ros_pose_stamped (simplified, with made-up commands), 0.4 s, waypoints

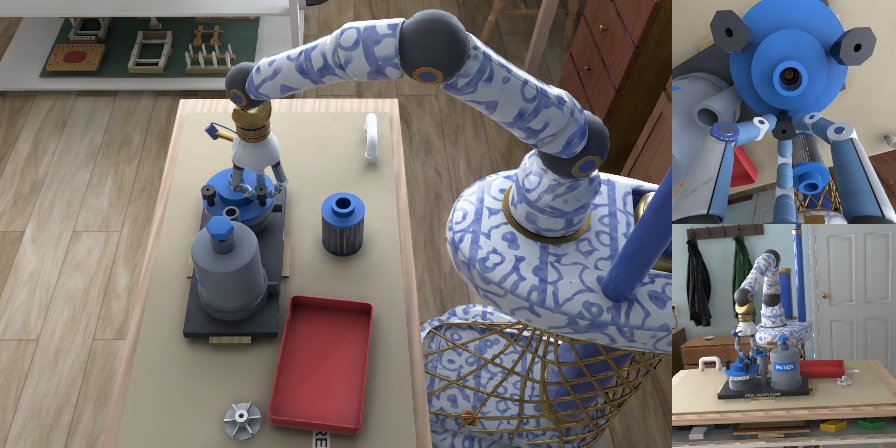R 595 58 956, 1 1 -100, -66 -76 -1, 21, tips 0 -18 146, 15 10 146, -16 10 145. Base. Camera 268 817 1874, 14 -60 -78, -97 -23 0
pose: {position: {x: 0.5945, y: 0.0576, z: 0.9555}, orientation: {x: -0.937, y: 0.350, z: -0.003, w: 0.005}}
gripper: {position: 0.0206}
thumb: {thumb_x: 0.0000, thumb_y: -0.0179, thumb_z: 0.1462}
index: {index_x: 0.0154, index_y: 0.0099, index_z: 0.1459}
middle: {middle_x: -0.0157, middle_y: 0.0102, middle_z: 0.1455}
base: {forward: 0.0000, left: 0.0000, turn_left: 0.000}

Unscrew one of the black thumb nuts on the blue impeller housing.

pose: {position: {x: 0.5940, y: 0.0573, z: 0.9564}, orientation: {x: -0.994, y: -0.112, z: -0.002, w: 0.002}}
gripper: {position: 0.0184}
thumb: {thumb_x: 0.0000, thumb_y: 0.0109, thumb_z: 0.1281}
index: {index_x: -0.0178, index_y: -0.0108, index_z: 0.1188}
middle: {middle_x: 0.0163, middle_y: -0.0098, middle_z: 0.1195}
base: {forward: -0.0001, left: 0.0000, turn_left: 0.000}
